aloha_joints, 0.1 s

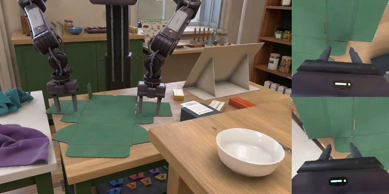R joints 50 24 -77 56 -61 -22 110, 506 -153 40, 0 8 -100, 0 100 8, 60. L joints 50 28 -79 57 -60 -19 110, 505 188 39, 0 -7 -100, 0 100 -7, 60. Torso joints 900. Base. Camera 1432 162 484, -92 1 -38, 0 100 3
[0.881, 0.491, -1.385, 0.999, -1.055, -0.331, 1.912, 0.55, 0.867, 0.421, -1.351, 0.980, -1.066, -0.387, 1.927, 0.54, 0.900, 0.000, 0.000, 0.000]

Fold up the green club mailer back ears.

[0.889, 0.478, -1.384, 0.970, -1.054, -0.328, 1.899, 0.55, 0.877, 0.405, -1.349, 0.939, -1.067, -0.376, 1.908, 0.54, 0.900, 0.000, 0.000, 0.000]
